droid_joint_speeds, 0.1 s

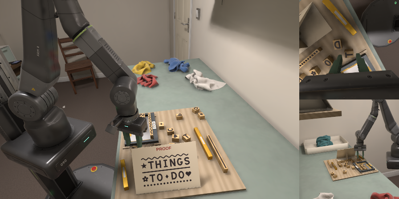R joints -21 35 112 0 32 112, 419 66 58, 0 0 -100, -100 1 0, 38. Torso joints 432. Base. Camera 681 -294 519, -38 76 -53, 92 39 -9

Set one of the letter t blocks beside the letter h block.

[0.00, 0.13, 0.02, 0.00, -0.15, 0.00, 0.66, 0.000, 0.000, 0.000, 0.00]
